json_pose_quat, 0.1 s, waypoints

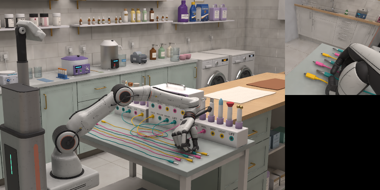R 534 -422 3, -13 -43 -89, -99 -3 16, 0, tips 24 51 155, 26 79 157, 9 62 101, -14 57 90, -30 56 81. Base. Camera -1011 -1598 746, 69 69 -22, 70 -71 0
{"arm": {"position": [0.534, -0.422, 0.003], "rotation": [0.206, 0.710, -0.665, 0.103], "gripper": 0.000, "thumb": [0.024, 0.051, 0.155], "index": [0.026, 0.079, 0.157], "middle": [0.009, 0.062, 0.101], "ring": [-0.014, 0.057, 0.090], "little": [-0.030, 0.056, 0.081]}, "base": [0.000, 0.000, 0.000]}

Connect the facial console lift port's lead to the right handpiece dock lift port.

{"arm": {"thumb": [0.025, 0.059, 0.152], "index": [0.028, 0.071, 0.153], "middle": [0.009, 0.062, 0.095], "ring": [-0.014, 0.058, 0.085], "little": [-0.029, 0.057, 0.077]}}
